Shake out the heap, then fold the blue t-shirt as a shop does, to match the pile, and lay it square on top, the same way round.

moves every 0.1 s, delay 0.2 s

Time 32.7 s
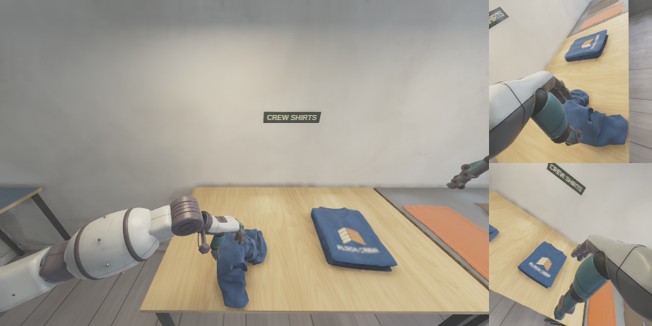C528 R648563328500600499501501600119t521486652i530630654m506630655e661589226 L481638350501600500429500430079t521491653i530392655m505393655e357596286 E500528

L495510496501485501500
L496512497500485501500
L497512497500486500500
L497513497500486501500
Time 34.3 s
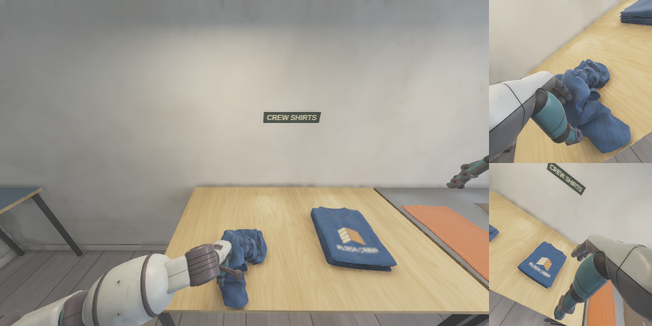C528 R648563329500600499501501600119t521486652i530630654m506630655e661589226 L476667346500600500490500400077t521491653i530394655m505394655e366619276 E500528

L500501499
hold
hold
L500502500
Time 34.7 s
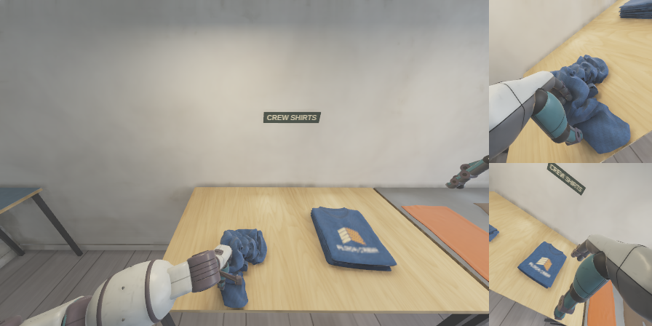C528 R648563329500600499501501600119t521486652i530630654m506630655e661590226 L476671346500600500490500400077t521491653i530394655m505394655e366619275 E500528

L500504500
L500505500
L500506501
L500506501
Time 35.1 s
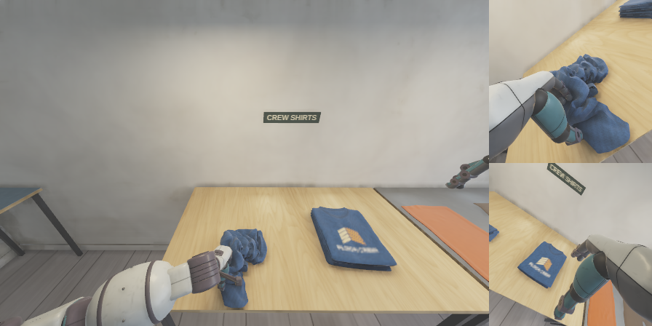C528 R648563329500600499501501600119t521486652i530630654m506630655e661590226 L477672346500600500490500400077t521491653i530394655m505394655e366620275 E500528

L500506500i500499500
L500505500
L500505500m501500500
L500506500
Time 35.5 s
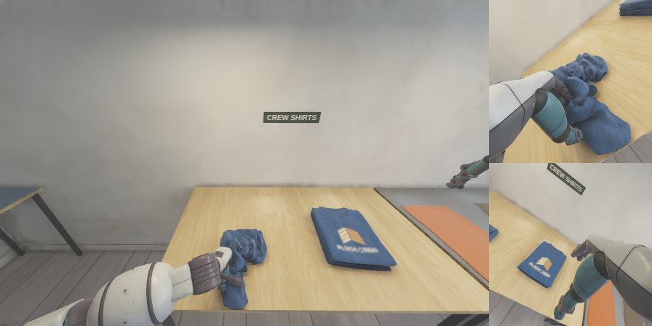C528 R648563329500600499501501600119t521486652i530630654m506630655e661590226 L476674346500600500490500400077t521491653i530394655m505394655e367620274 E500528

L500506500
L500506500
L500506500
L500507500
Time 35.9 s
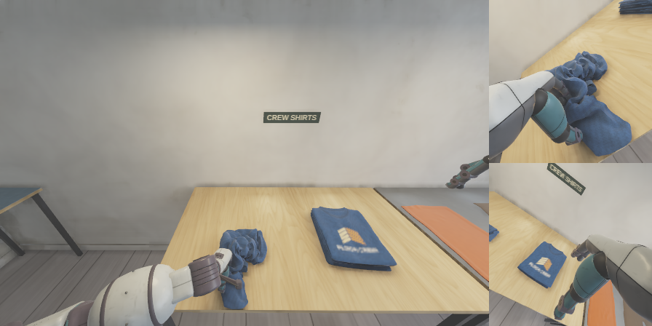C528 R648563329500600499501501600119t521486652i530630654m506630655e661590226 L476676346500600500490500400077t521490653i530394655m506394655e367621273 E500528

L500507500m500500499
L500507500
L500500500500500500500
hold
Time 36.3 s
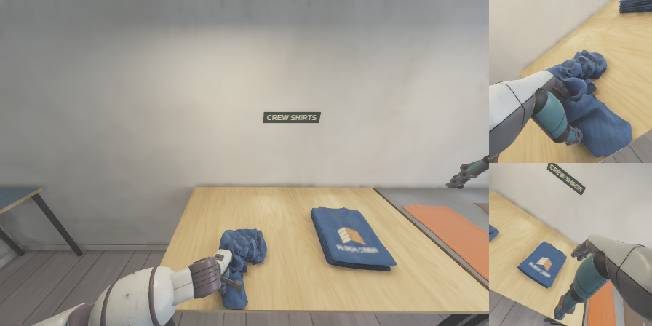C528 R648563329500600499501501600119t521486652i530630654m506630655e661590226 L477678346500600501490501400077t521490653i530394655m506394654e367622273 E500528

Lm499500501
hold
hold
hold
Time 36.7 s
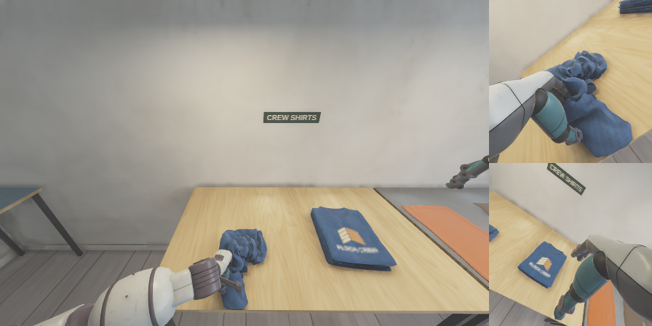C528 R648563329500600499501501600119t521486652i530630654m506630655e661590226 L477678346501600501490501400077t521490653i530394655m505394654e367622272 E500528

hold
L500502500498500500500i501500500
hold
Lm501500500
Lt500499500i500501500m501501500
L500502500t500498500
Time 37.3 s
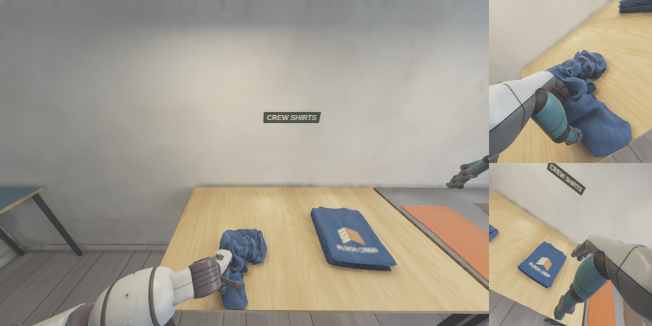C528 R648563329500600499501501600119t521486652i530630654m506630655e661590226 L477678346501600500490500400075t522490653i530395655m506394654e367622273 E500528

L500503500t500494500i500504500m500502500
Lt500498500i500502500
Lt500496500i500503500
Lt499500500i500501500
Lt500499500i500502500m500503500
Lt500495500i500504500m500502500
Lt501500500i500501500m500500501
Lt500498500i500503500m500503500
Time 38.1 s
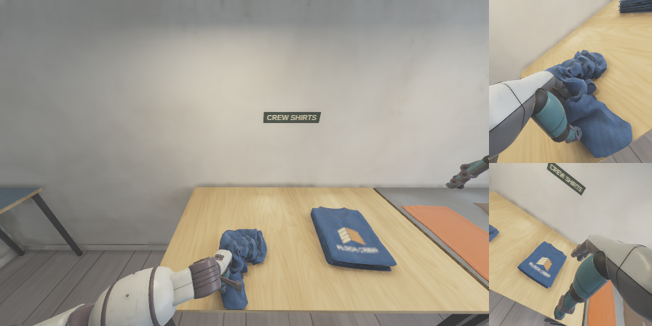C528 R648563329500600499501501600119t521486652i530630654m506630655e661590226 L477678346501600500490501400068t521485653i530398654m506397654e367622273 E500528

L500502500t500498500m500501500
Lt500492500i500506500m500503500
Lt500499500i500502500
L500502499t500499500i500503500m500505500
Lt500495500i500504500m500502500
